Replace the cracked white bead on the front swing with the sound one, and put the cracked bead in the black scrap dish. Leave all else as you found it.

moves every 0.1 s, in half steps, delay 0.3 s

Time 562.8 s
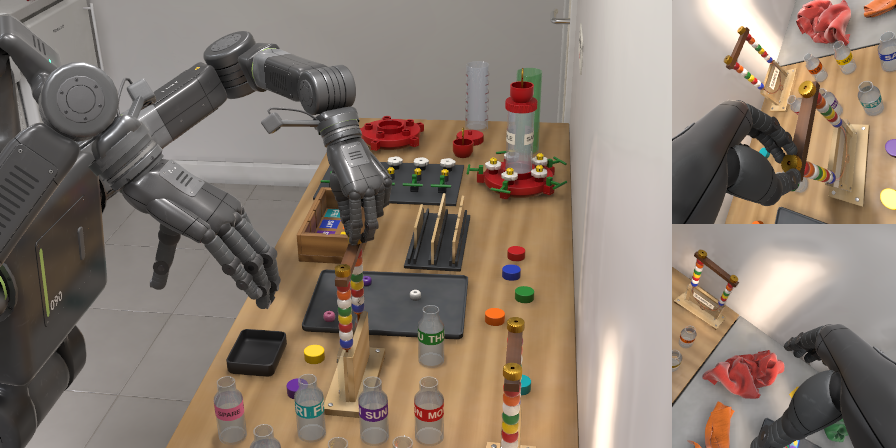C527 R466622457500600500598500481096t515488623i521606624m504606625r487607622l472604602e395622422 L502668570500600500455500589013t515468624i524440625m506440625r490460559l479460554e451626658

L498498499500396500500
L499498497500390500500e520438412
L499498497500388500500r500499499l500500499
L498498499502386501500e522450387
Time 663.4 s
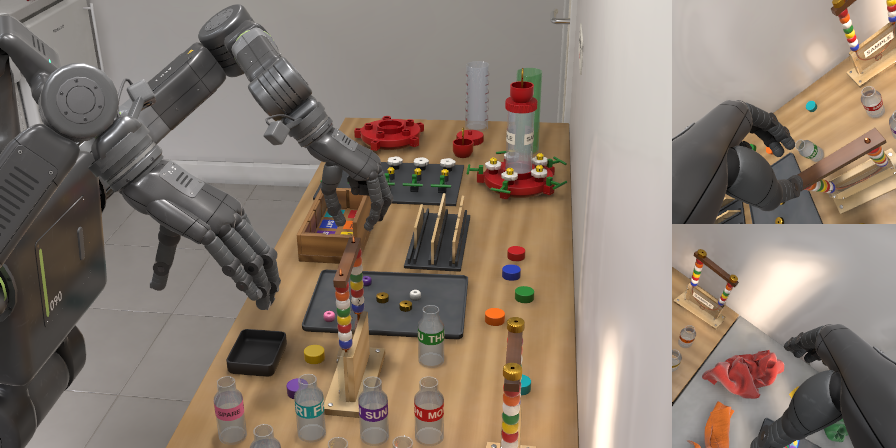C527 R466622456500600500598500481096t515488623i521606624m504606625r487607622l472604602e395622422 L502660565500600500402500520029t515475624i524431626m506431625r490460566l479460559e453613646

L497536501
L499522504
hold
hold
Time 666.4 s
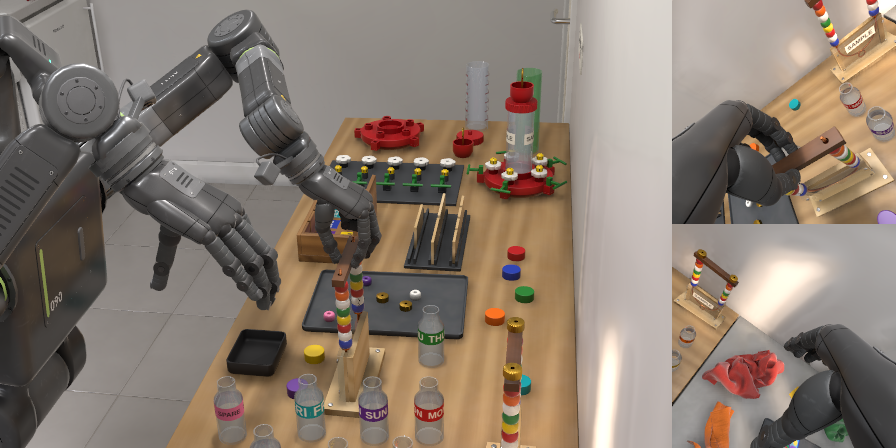C527 R467622456500600500598500481096t515488623i521606624m504606625r487607622l472604602e395622422 L499671557499600500402499520013t515468624i524440626m506439625r490460561l479460555e458614639

L539456523
L561480539r499499499l500499498e497508516
L576508552e501522521
L573536561e503536530
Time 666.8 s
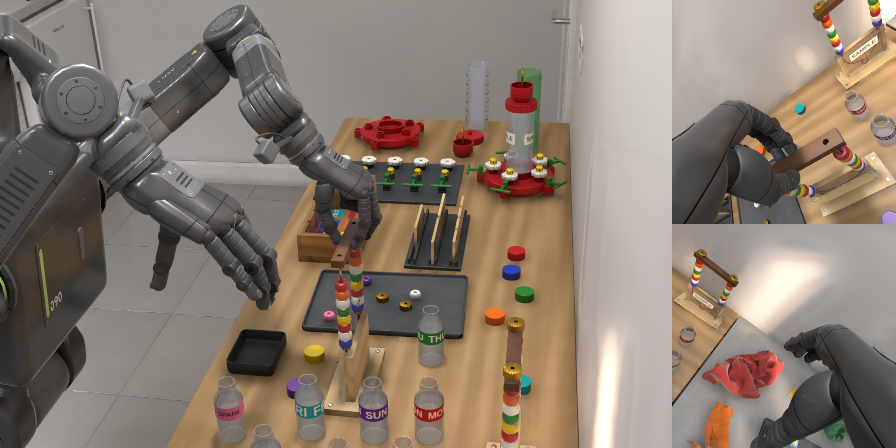C527 R466622456500600500598500481096t515488623i521606624m504606625r487607622l472604602e395622422 L500662558500600500402500520013t514468624i524440626m506440625r490459558l479459553e456612640

L564556567r500499499e503544535
L550566567e500546538
L543570567e496544539
L537576567e495544536
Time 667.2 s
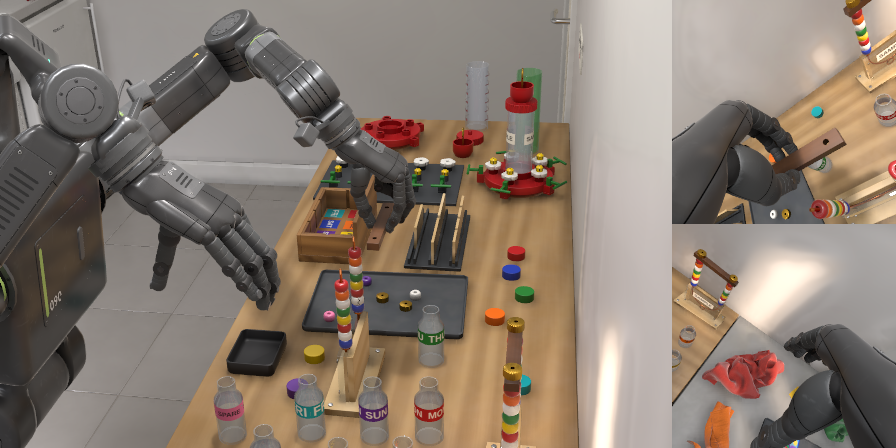C527 R466622456500600500598500480096t515488623i521606624m504606625r487607622l472604602e395622422 L514663567499600500402499520013t514468624i524440626m506440625r490458557l478458551e456616644

L536578564
L536580564
L536578564
L536576564
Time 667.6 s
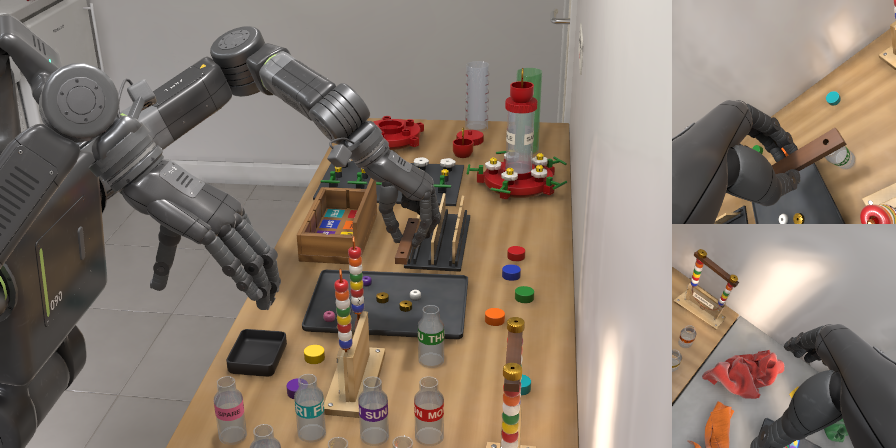C527 R466622457500600500598500480096t515488623i521606624m504606625r487607622l472604602e395622422 L523676579499600500402499520013t514468624i524440626m506440625r490458556l478458551e456625651

L534578564
L533578561e498530512
L529578554
L521580540
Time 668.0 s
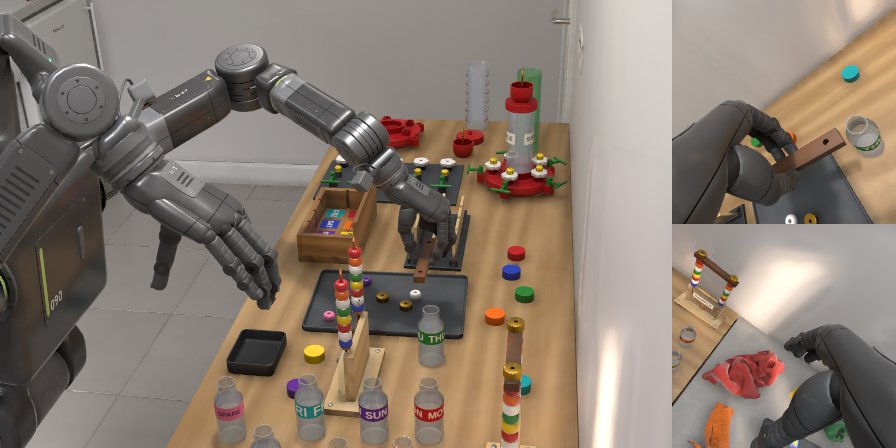C527 R467622457500600500598500480096t515488623i521606624m504606625r487607622l472604602e395622422 L530692592499600500402499520013t514468624i524440626m506440625r490458556l478458551e455634657

L513580525
L506570513
L501556504
L498536499
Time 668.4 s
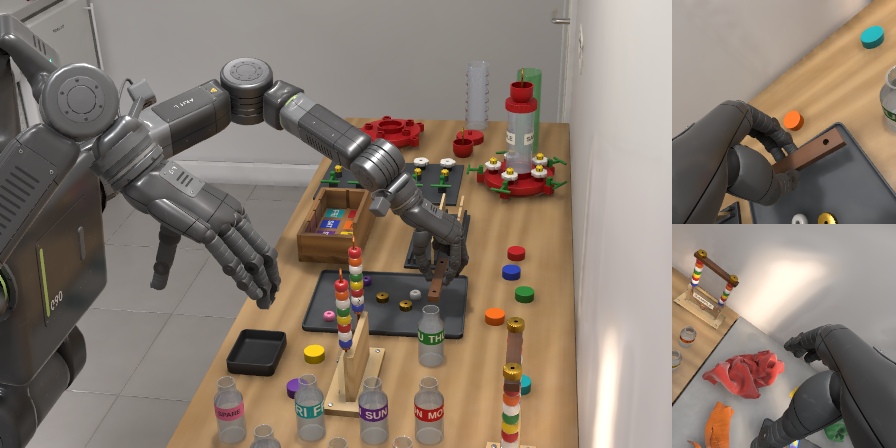C527 R466622457500600500598500480096t515488623i521606624m504606625r487607622l472604602e395622422 L537709604499600500402499520013t514468624i524440626m506440625r490458556l478458551e455641658

L498520499
L498508499
hold
hold
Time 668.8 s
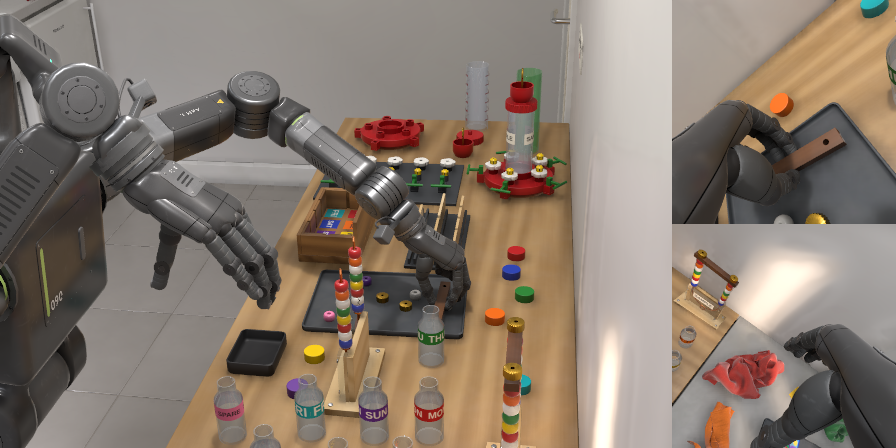C527 R467622457500600500598500481096t515488623i521606624m504606625r487607622l472604602e395622422 L538723606499600500402499520013t514468624i524440626m506440625r490458556l478458551e457647657

hold
hold
hold
L499496497
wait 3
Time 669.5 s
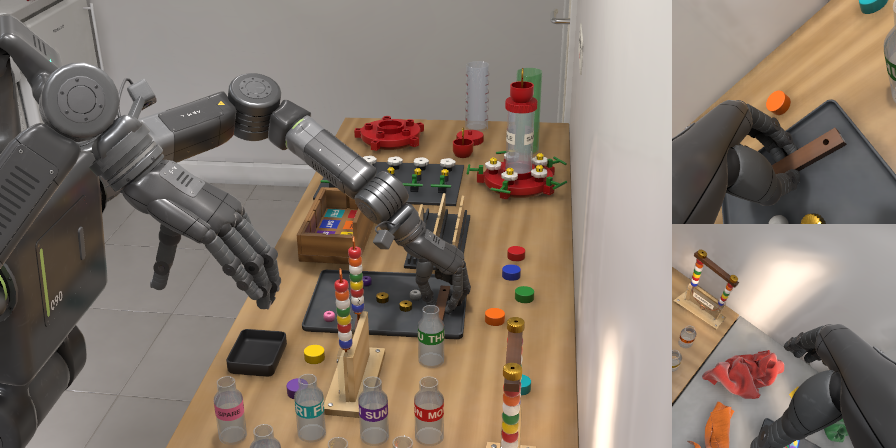C527 R467622457500600500598500481096t515488623i521606624m504606625r487607622l472604602e395622422 L538725606500600500402500520013t514468624i524440626m506440625r490458556l478458551e457647657

Lt502489497i499507498m500504499r500499500
Lt501496499i500502499m500502499
Lt500501500i500499500m500499500r500501500
Lt500501500i500499500m500499500r500501500
Lt500502500i500498500m500498500
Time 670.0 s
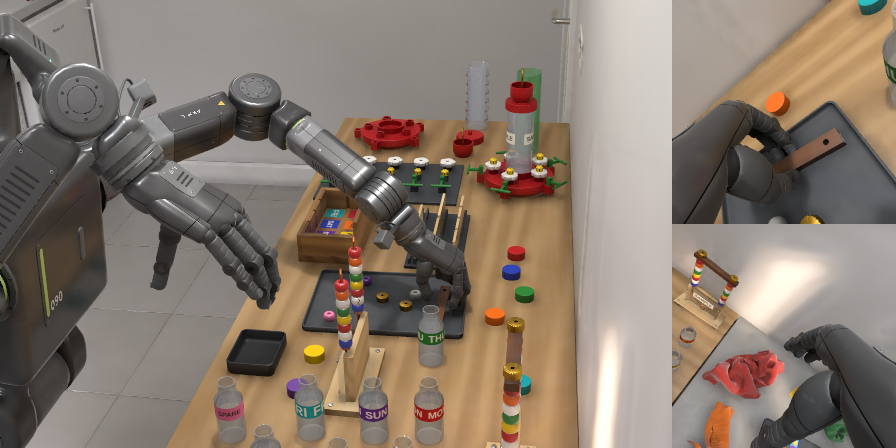C527 R467622457500600500598500481096t515488623i521606624m504606625r487607622l472604602e395622422 L538725606500600500402500520013t514468624i524440626m506439625r490458556l478458551e457647657

Lt500502500i500498500m500498500
Lt500505500i500493500m500494500r500500501l500501501
Lr500502503
Li499495500m500496500r500501506l500501504
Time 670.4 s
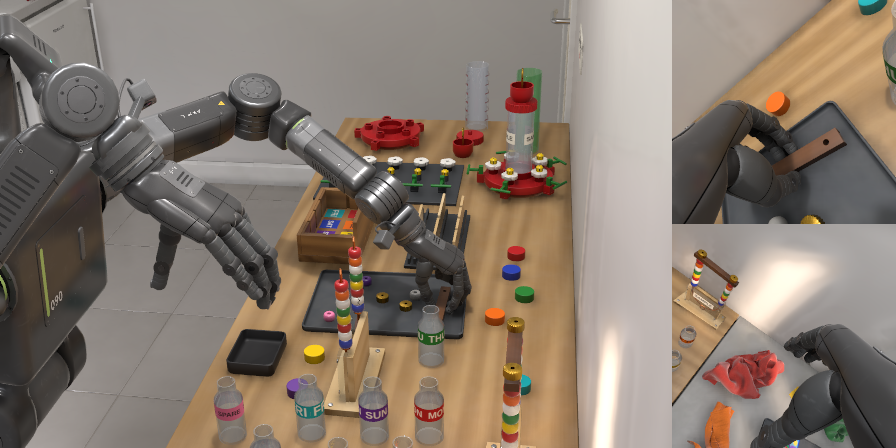C527 R467622457500600500598500481096t515488623i521606624m504606625r487607622l472604602e395622422 L538725606500600500402500520017t514470624i524438626m506438625r490458556l478458551e457647657

Lt501501500
Lr500500503l501501506
Lr500500502
L497496501r500500502l501501504
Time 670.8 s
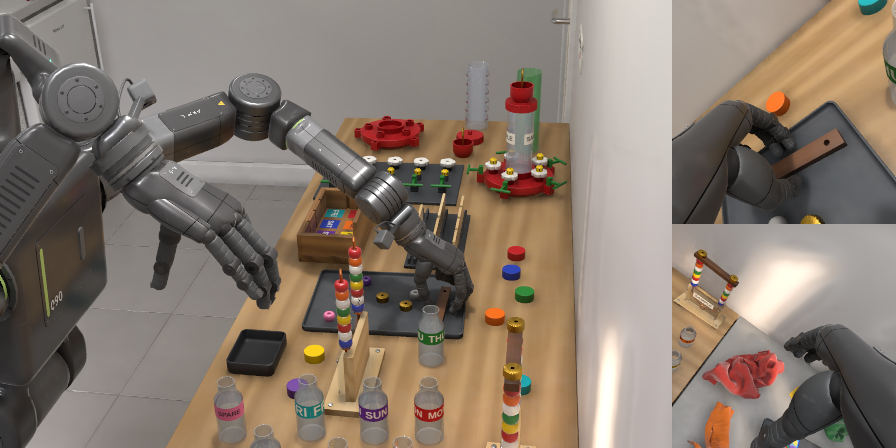C527 R466622457500600500598500481096t515488623i521606624m504606625r487607622l472604602e395622422 L538725606500600500402500520028t514475624i524432626m506432625r490460559l478459552e457647657

L497482501r500500502l500500502e501486498
L498466499r500500502l500500501
L499450497r500500502
L497448501
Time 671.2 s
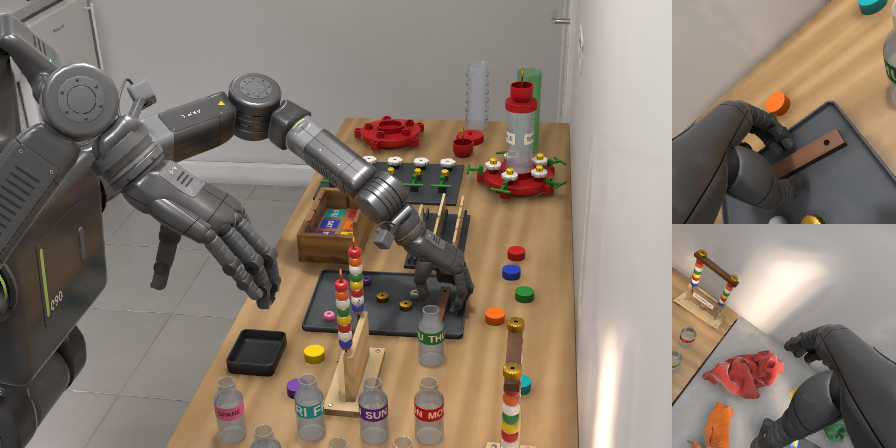C527 R467622457500600500598500481096t515488623i521606624m504606625r487607622l472604602e395622422 L538724606500600500402500520029t515475624i523431626m506432625r490460563l479461558e457647657

L497454501
L498464499
L498482499
hold
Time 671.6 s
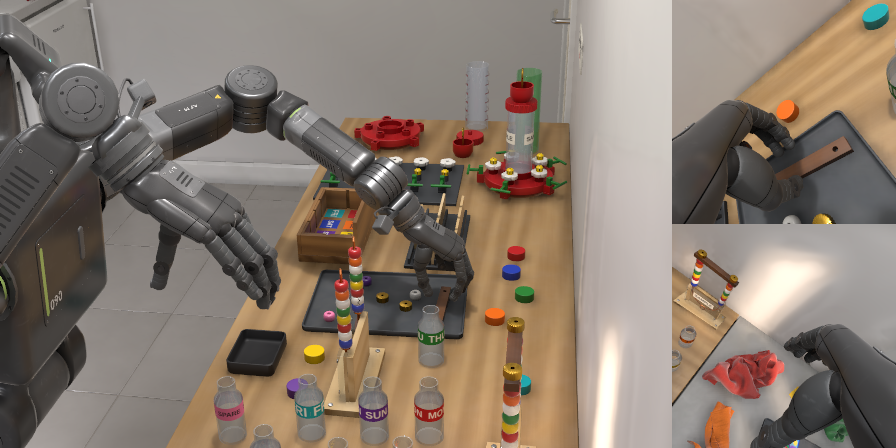C527 R466622457500600500598500481096t515488623i521606624m504606625r487607622l472604602e395622422 L538716606500600500402500520029t515475624i523431626m506432625r490460566l479461559e456643658

hold
hold
Lt500501500i500498500
Lt500509502i499489502m499508494
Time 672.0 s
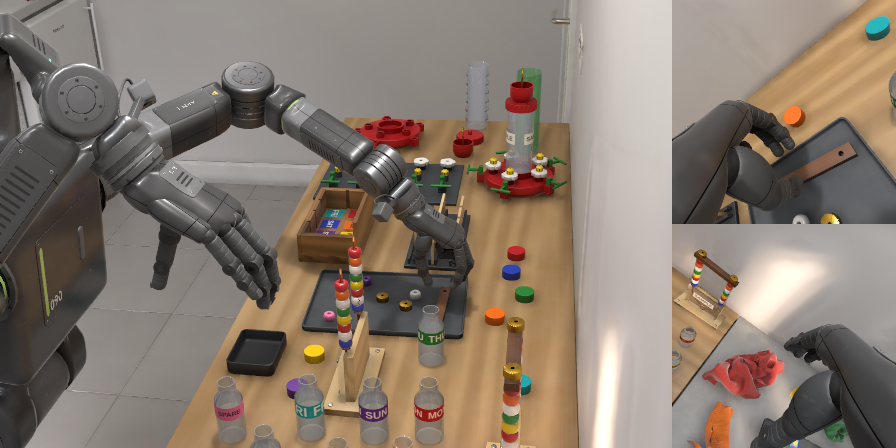C527 R466622457500600500598500480096t515488623i521606624m504606625r487607622l472604602e395622422 L538712606500600500402500520029t515475624i523431626m506432625r490460566l479461559e455642658

Lt500522502i496476502m499519478
Lt500531499i496470498m500524461
Lt500527497i494476496m501515460
Li495488496m501505477
Lt500507498m501501491
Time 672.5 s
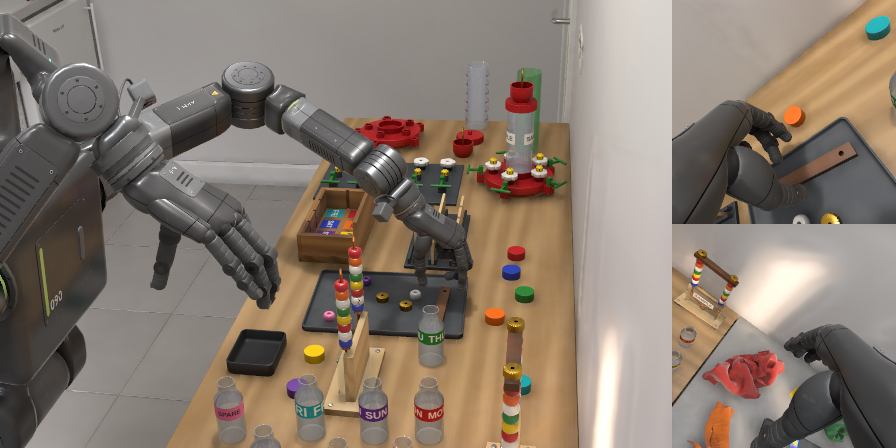C527 R466622457500600500598500481096t515488623i521606624m504606625r487607622l472604602e395622422 L538712606500600500402500520046t515490627i521412628m505447610r490460566l479461559e455642658

Lm500500495
hold
L494492498t500492501i499505500
L482478490496500501500t500486501i499510500
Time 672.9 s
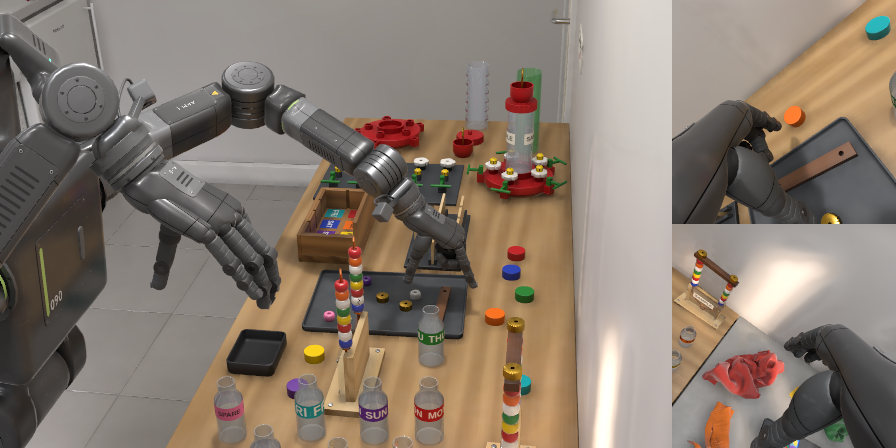C527 R466622457500600500598500481096t515488623i521606624m504606625r487607622l472604602e395622422 L538712606500600500402500520069t515511623i516398625m506457578r490460566l479461559e455642658

L468460483491500501500t500485501i500510500
L454442474486500504500t500487500i500507499
Re502500501 L443430469484500503500t500487500i500508499e470480526
L436424464482500505500t500486500i500512500e466476527
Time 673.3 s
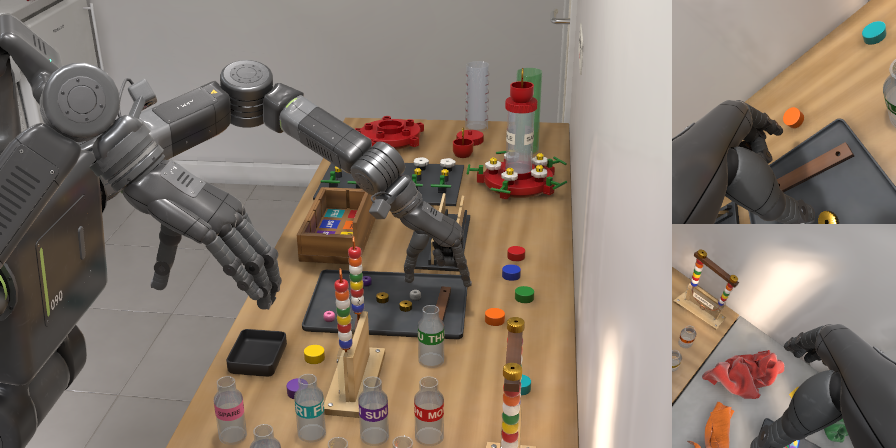C527 R467622457500600500598500481096t515488623i521606624m504606625r487607622l472604602e395622422 L537711605499600499402500520059t515504624i515404626m506457575r490460566l479461559e454641659

L435422462482500505500t500488500i500512500
L436422462482500505500t500490500i500512500
L436420462482500505500t500496500
L436422464482500505500i501505500m500500499r500500499
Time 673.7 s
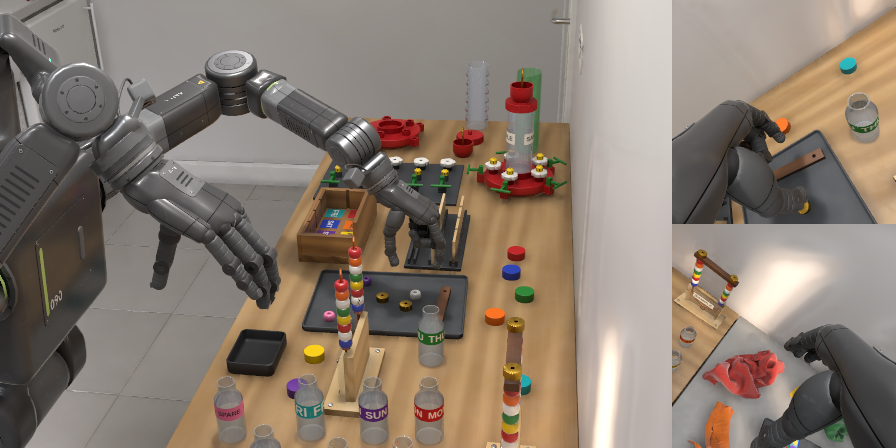C527 R466622457500600500598500480096t515488623i521606624m504606625r487607622l472604602e395622422 L525696597497599487402500519032t515485624i515418625m506457575r490460566l479461559e448638665

L438426463482500505500t500502500i500501500m500499500r500501500
L443438461484502505500t500496500i500504500r500500501
L452454455486502504500t500496499i500505499r499500500
L465480445t500499500i500501500e511478487
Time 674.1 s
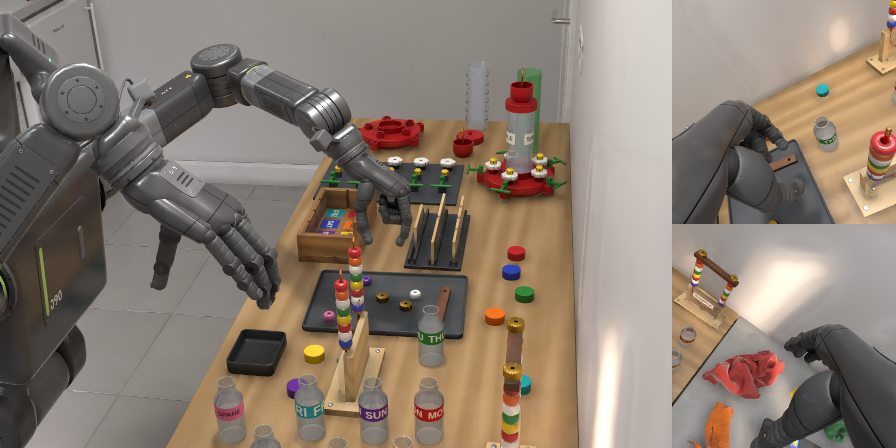C527 R466622457500600500598500481096t515488623i521606624m504606625r487607622l472604602e395622422 L512680589495596474402500519022t515479624i515428625m506457574r490460566l479461559e442636669

L477498442497500501500t500499500i500501500
L487506449t500494499i500505499m500500499r500500499l500500499
L490508459t501500500i500499500m500501500r501500500l501500500
L493506468t500495499i500504499m500501499
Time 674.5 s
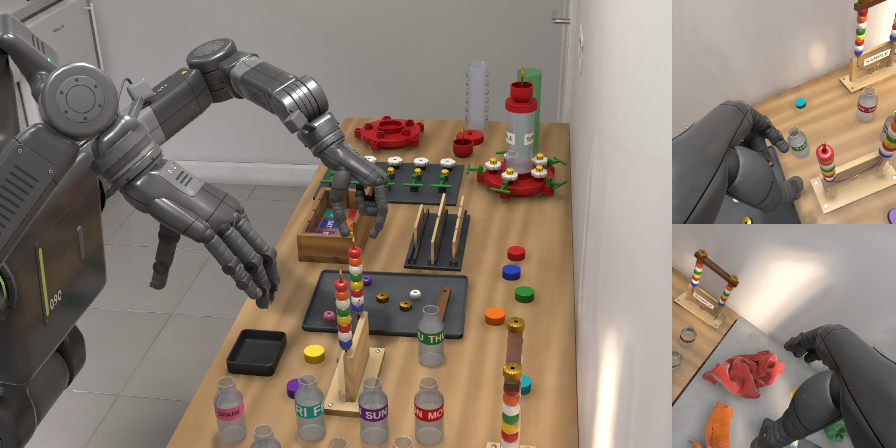C527 R466622457500600500598500481096t515488623i521606624m504606625r487607622l472604602e395622422 L503673579493594467402500520019t515477624i515430625m506456574r489460566l479461559e441633669

L493504477t500502501i500498501m500500501r500500501l500500501
L495500488t500498500i500502500m500499500
Lt500502501i500498501m500500501
hold
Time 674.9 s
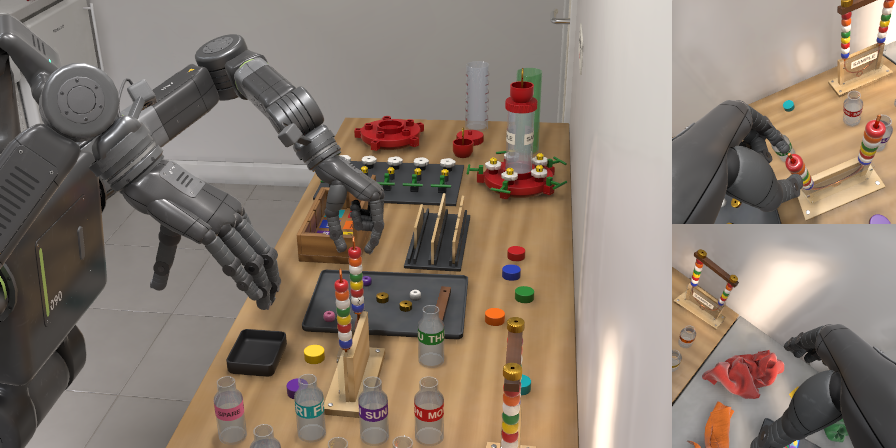C527 R466622456500600500598500481096t515488623i521606624m504606625r487607622l472604602e395622422 L502675571493594467402499520013t515473624i515433625m506457574r490460566l479461559e446630664

Lt500502500
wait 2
Lt500495500i500505500
Li500506500
L499500504i500506500
Lt500496500i500506500
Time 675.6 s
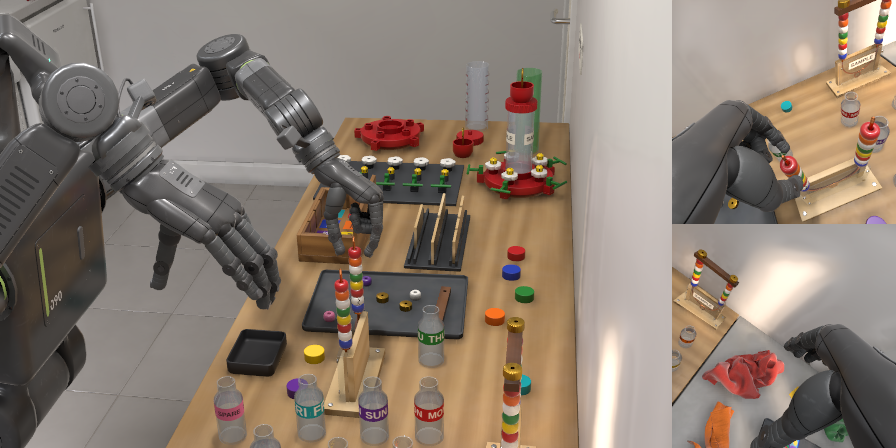C527 R466622457500600500598500481096t515488623i521606624m504606625r487607622l472604602e395622422 L501675570493594467402499520016t515475624i516431626m506457575r490460566l478461560e447630663

Lt500496500i500506500
L498498499t500499500i500503499
Lt500495498i501507497m500500498r500500499l501500499
Lt501490497i502510496m500500497r500500497l501500497
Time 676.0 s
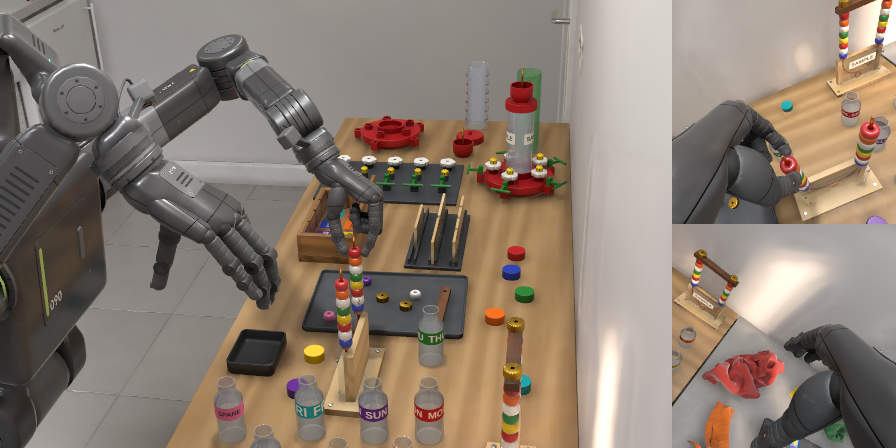C527 R466622457500600500598500481096t515488623i521606624m504606625r487607622l472604602e395622422 L502675570493594467402499520009t515470624i516437626m506457575r490460566l478461560e447630663

L497488501t501489497m500500497
L497466501t501489497i501510497m500500497r500500497l501500497
L497440503t501489497m500500497r500500497l501500498
L495424509m500500497l500500498e487474500
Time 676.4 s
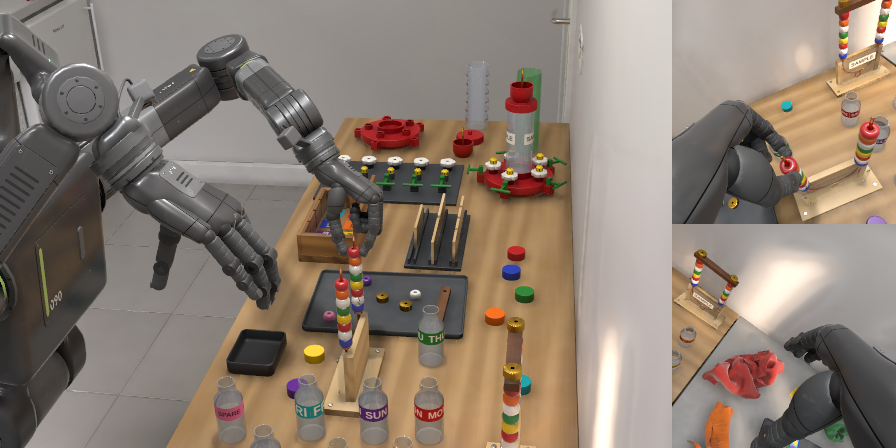C527 R466622457500600500598500481096t515488623i521606624m504606625r487607622l472604602e395622422 L502675570493594467402499520008t515470624i516439625m506457574r490460566l479461559e447630663

L493434527t501489497i502511497m500500497r500500497l500500498e476484515
L488476561m500500497l500500498e459516541
L487524586m500500497r500499497l500499498e448544557
L494568582m500500497l500499498
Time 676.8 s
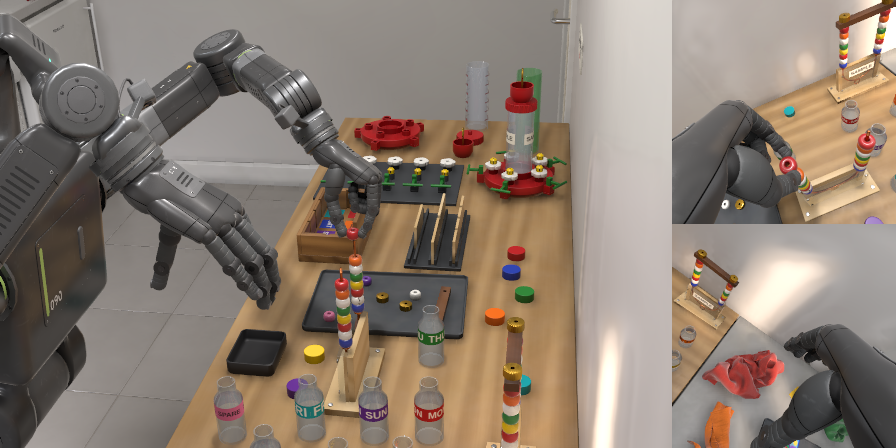C527 R467622457500600500598500480096t515488623i521606624m504606625r487607622l472604602e395622422 L501665571493594467402500520007t515469624i515439625m506456569r490460561l479460555e446627663

L507590563
L515600545m500499497r500499498l500499498
L519606533
L520608528
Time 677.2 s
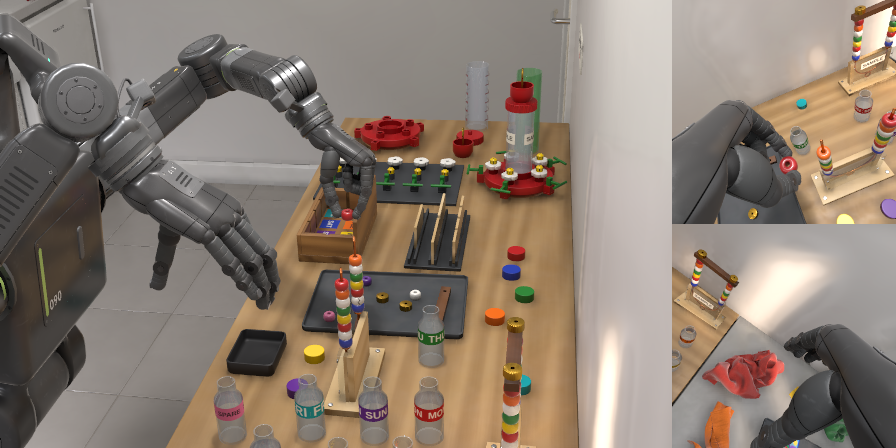C527 R466622456500600500598500481096t515488623i521606624m504606625r487607622l472604602e395622422 L499665583493594467402500520007t515470624i516440626m507456566r490460559l479460553e437633672

L521608526r500498499e497526503
L520606521e506518500
L517604518
L513598513
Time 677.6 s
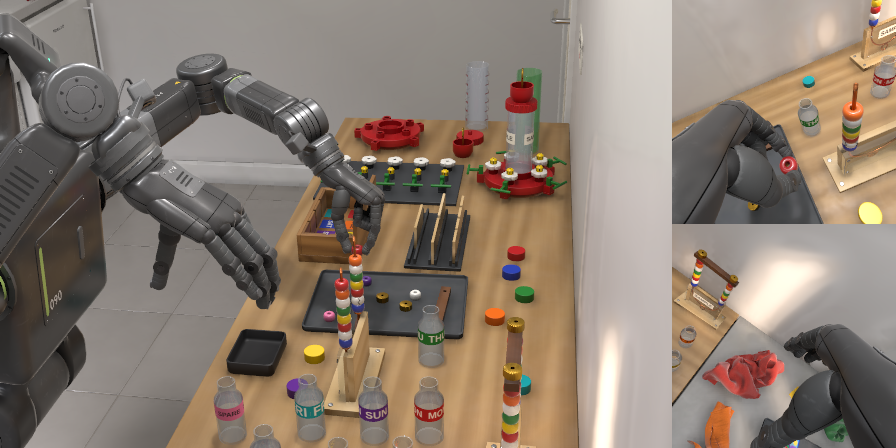C527 R466622457500600500598500480096t515488623i521606624m504606625r487607622l472604602e395622422 L503689593492594467402499520007t515470624i516440626m507455563r490459556l478459551e434643676

L508588509
L503572505
L499556502
L498538499
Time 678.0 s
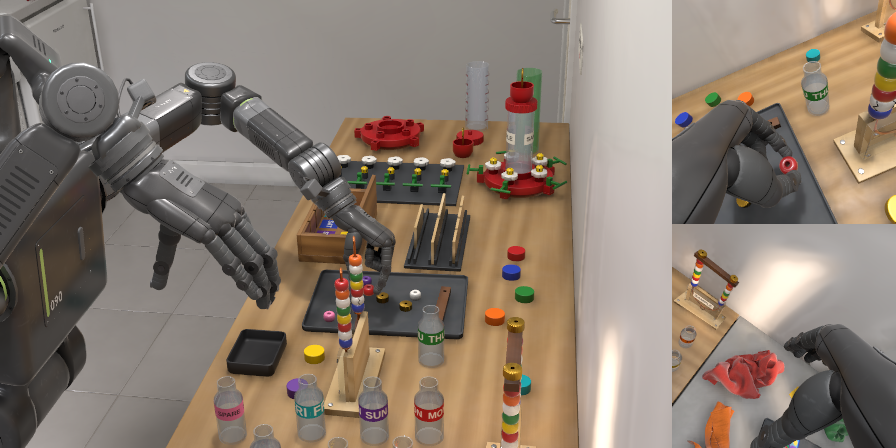C527 R466622457500600500598500480096t515488623i521606624m504606625r487607622l472604602e395622422 L507711596492594467402499520007t515470624i516440626m507455563r490457556l478459551e436647675

L498520499
hold
hold
hold
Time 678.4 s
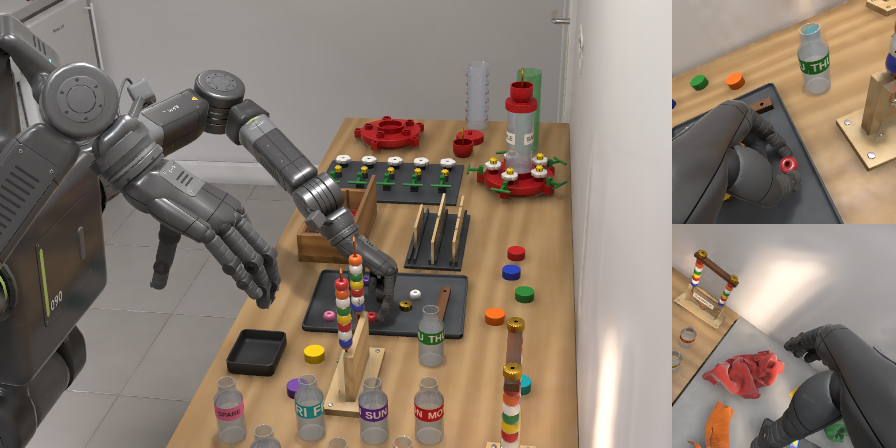C527 R466622457500600500598500481096t515488623i521606624m504606625r487607622l472604602e395622422 L507723597492594467402499520007t515470624i516440626m507455563r490457556l478459551e438650674

Lt501493498i501506498
Lt500499500i500501500
Lt500501500i500499500
Lt500502500i500499500
Lt500502500i500498500
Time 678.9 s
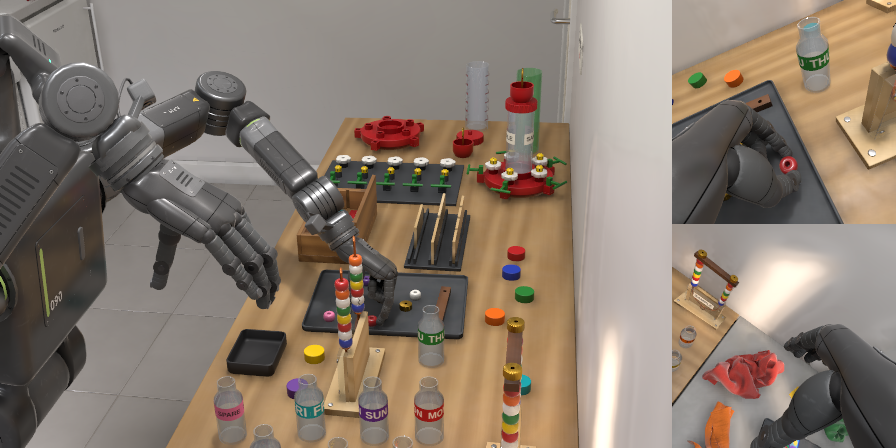C527 R466622457500600500598500481096t515488623i521606624m504606625r487607622l472604602e395622422 L507724597493594467402499520007t515470624i516439626m507455563r490457556l478459551e439651674

Lt500502500i500498500
Lt500505500i499494500m500501503r500501502l500501501
Lt500503500m500500504r500501504l500501503
Lm500500506r500503505l501502506
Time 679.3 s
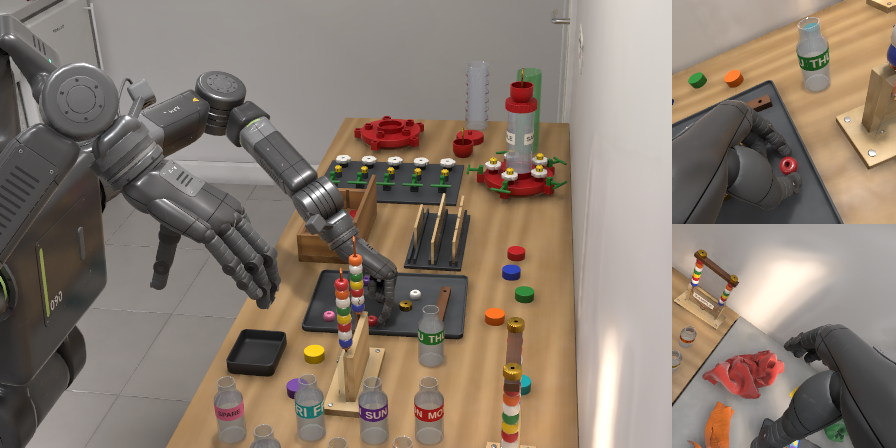C527 R466622457500600500598500481096t515488623i521606624m504606625r487607622l472604602e395622422 L507724597493594467402499520011t515472624i516437626m507455563r490457556l478459551e439651674

Lm500500503r500501506
L498490499m500502505l500500502
L498466499m500501504r499499503l500500502e495484503
L499438497m500501504r500500502
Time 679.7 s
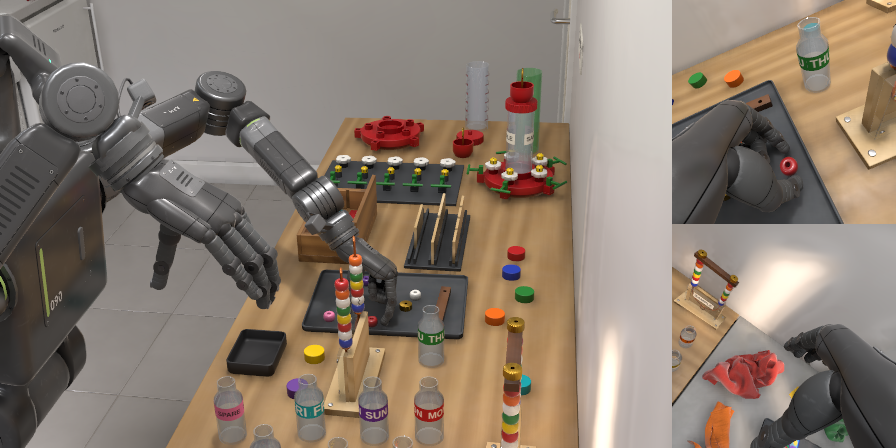C527 R466622457500600500598500481096t515488623i521606624m504606625r487607622l472604602e395622422 L507724597493594467402499520017t515475624i515431626m507456568r490459561l479461555e439651674

L497412491r500500502l501501502
L495398484m500499502l500500502
L492390474r500501501
L492392468l500500501
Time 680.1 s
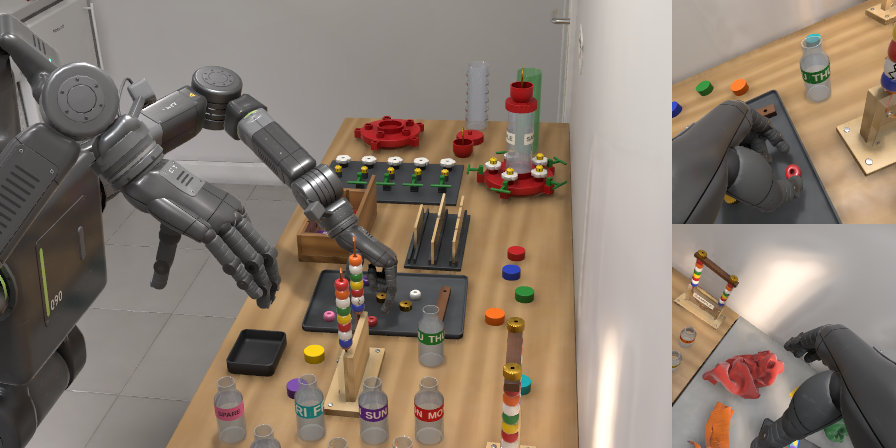C527 R466622457500600500598500481096t515488623i521606624m504606625r487607622l472604602e395622422 L507716597493594467402500520016t515475624i515431626m507457572r490459565l478461558e437648674

L491394463e510466489
L491398463e513462485
L490402461e517458480
L487424456e520460477
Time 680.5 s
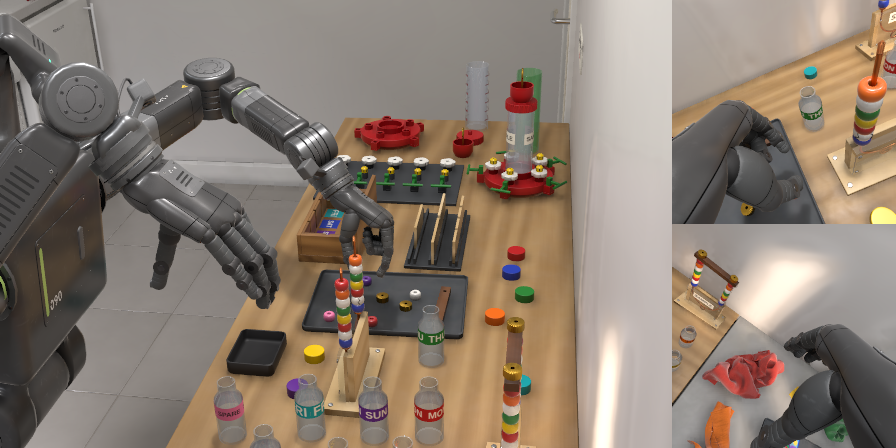C527 R466622457500600500598500481096t515488623i521606624m504606625r487607622l472604602e395622422 L506695592493594467402500520017t515475624i515431626m507456574r490460566l478461560e436644675

L486454445
L486486441
L488502446
L489506456
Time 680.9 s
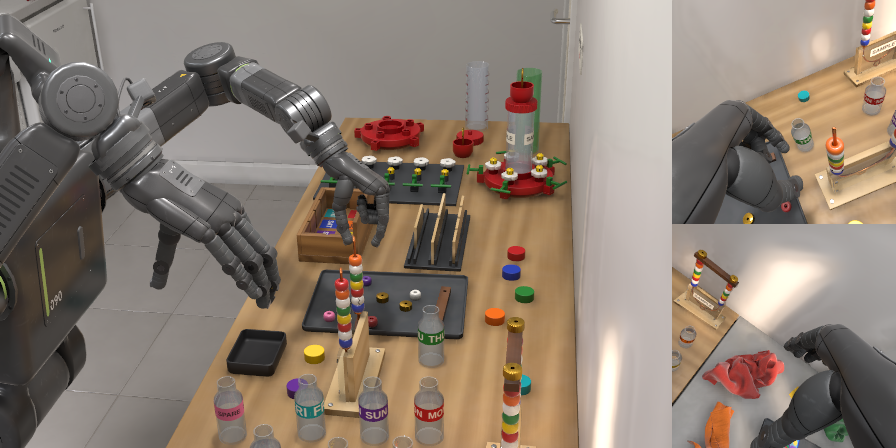C527 R466622457500600500598500481096t515488623i521606624m504606625r487607622l472604602e395622422 L504677583493594467402500520017t515475624i515431626m507456574r490460566l478461560e439635671

L490506465
L493504475
L495502488
hold
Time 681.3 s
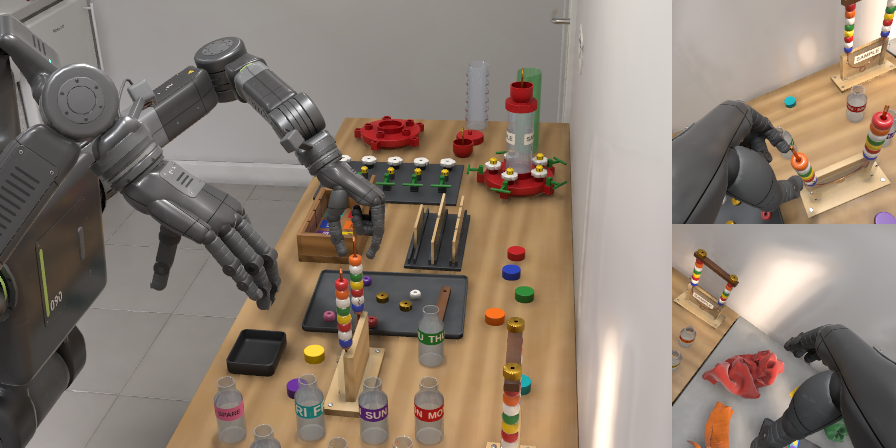C527 R467622456500600500598500480096t515488623i521606624m504606625r487607622l472604602e395622422 L502678573493594467402499520017t515475624i515431626m507456574r490460566l478461560e446632665

hold
hold
hold
hold
L499498502t500496500i500506499
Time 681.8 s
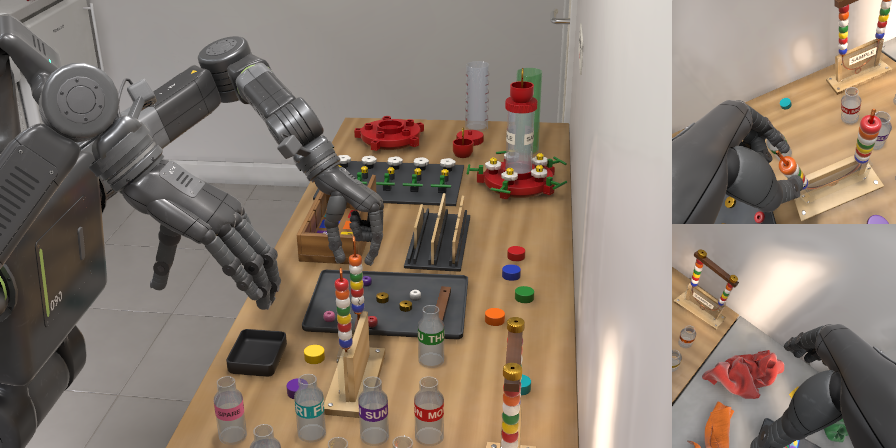C527 R466622457500600500598500481096t515488623i521606624m504606625r487607622l472604602e395622422 L501678570493594467402499520017t515475624i515431626m507456574r490460566l478461560e448631663

L499498504t500495500i500507499
L499498504i500506500
Lt500496500i500504500
Lt500496500i501505500
Lt500498499i500503499
Lt500494498i501507498m500500498r500499498l501500498
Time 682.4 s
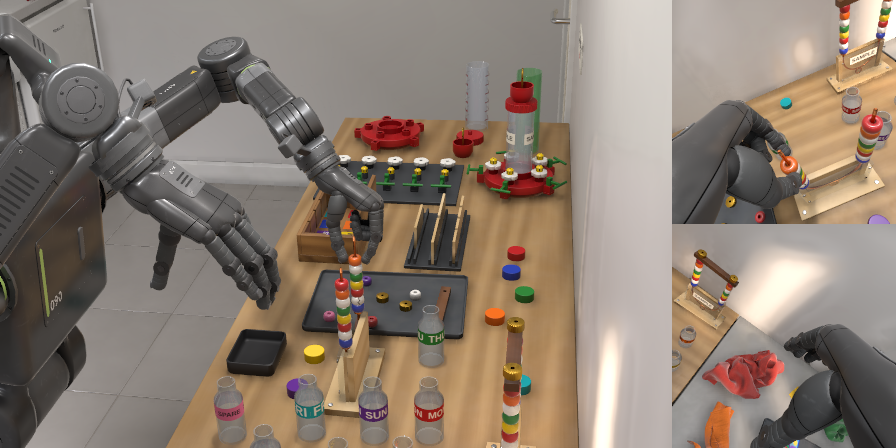C527 R466622457500600500598500481096t515488623i521606624m504606625r487607622l472604602e395622422 L502678570493594467402499520010t515471624i515437625m507456574r490460566l478461560e447631663

Lt501491497i502510497m500500497r500500497
Lt501490497m500500497r500500497l501500497
Lt501490498i502510497m500500497r500500497
Li501510497m500500497r500500497l501500497
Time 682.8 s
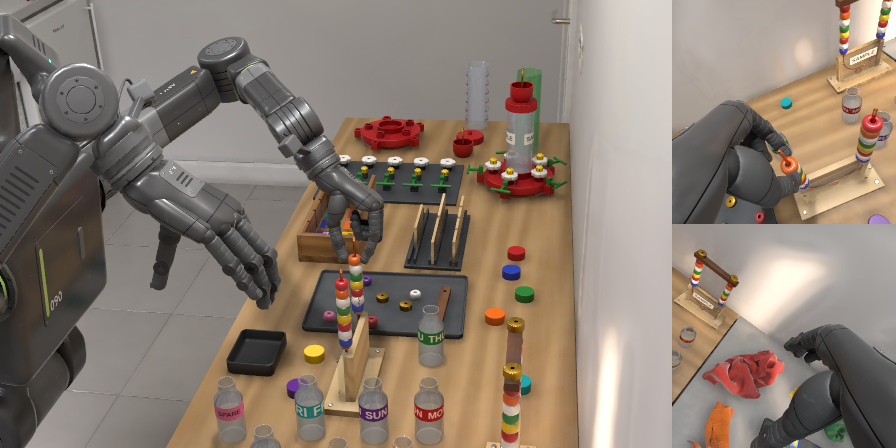C527 R466622457500600500598500481096t515488623i521606624m504606625r487607622l472604602e395622422 L502678570493594467402499520008t515471624i515439625m507456574r490460565l479461559e447631663

L497494501t501490498m500500497r500500497
L497474501t501489497m500500497r500500497l500500498
L497452501i501511497m500500497r500500497l500500498
L498432499m500500497l500499498
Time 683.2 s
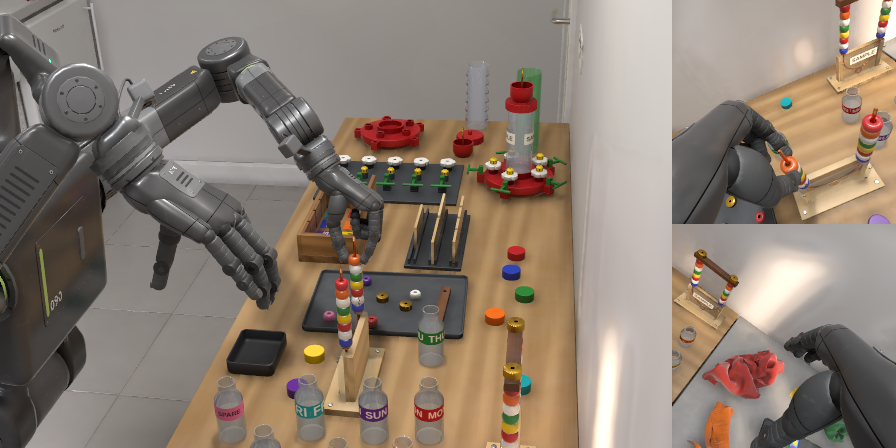C527 R466622457500600500598500481096t515488623i521606624m504606625r487607622l472604602e395622422 L502678570493594467402499520007t515470624i516439625m507456569r490460562l479461556e447631663

L499426504m500500497r499499498e493474496
L505434525e483480507
L512454546i502511496m500499498l500499499e474496521
L516504562
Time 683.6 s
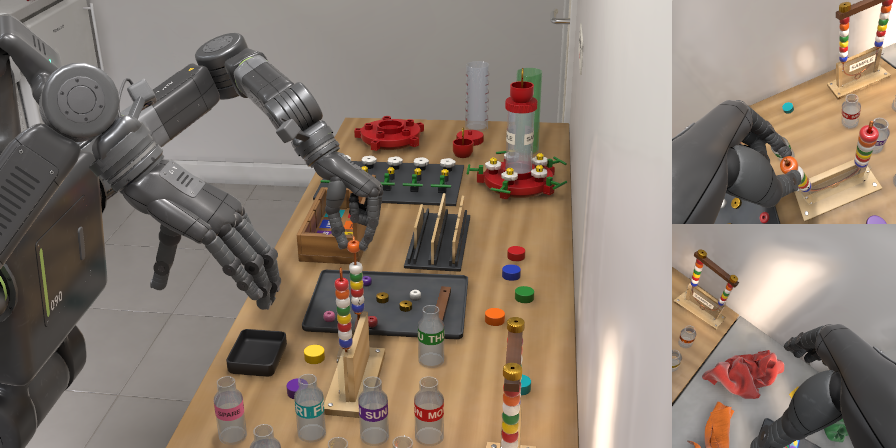C527 R467622457500600500598500481096t515488623i521606624m504606625r487607622l472604602e395622422 L501672570493594467402499520007t515469624i515439626m507456566r491460559l479461553e447629663

L517554564r500499499l500499499
L516588562
L514592555
L513596551r500498499l500499499
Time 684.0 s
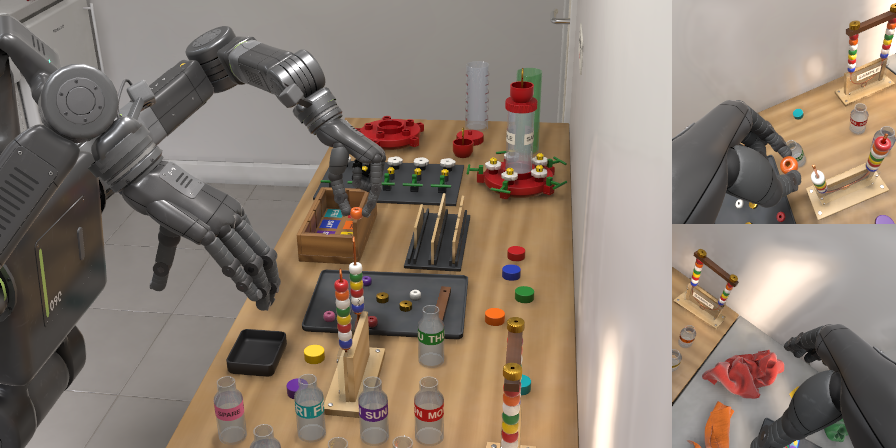C527 R466622456500600500598500480096t515488623i521606624m504606625r487607622l472604602e395622422 L504662578493594467402500520007t515469624i516439625m507455563r490459557l479459552e442628666

R498498499 L512594548e479536520
L512596548e479532520
L512594548e482530515
L510596545e486528510
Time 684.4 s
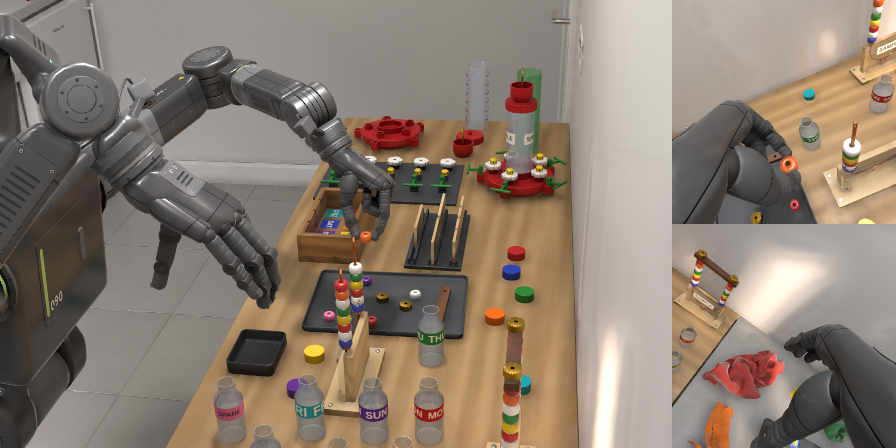C527 R466622457500600500598500481096t515488623i521606624m504606625r487607622l472604602e395622422 L507681589493594467402499520007t515469624i516439625m507455563r490458556l478459551e437639673

L510594541
L507590530
L505586518
L501574509
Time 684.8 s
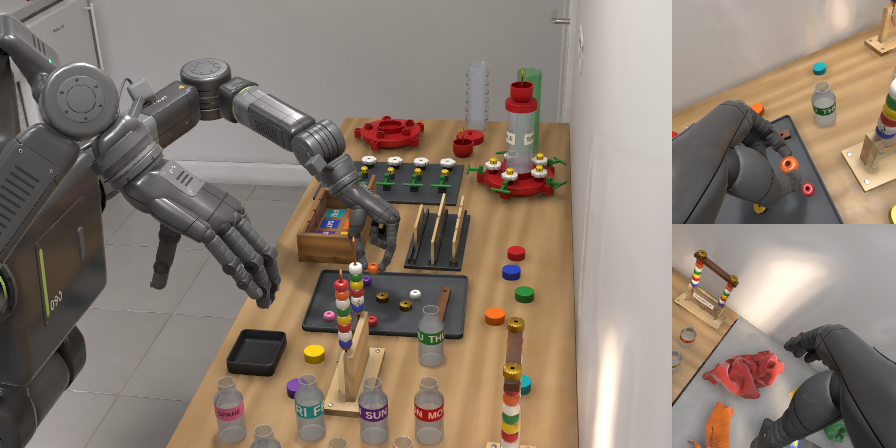C527 R466622457500600500598500481096t515488623i521606624m504606625r487607622l472604602e395622422 L509701599493594467402499520007t515469624i516439625m507455563r490457556l478458551e434645676

L499556502
L498538499
L498522499
hold
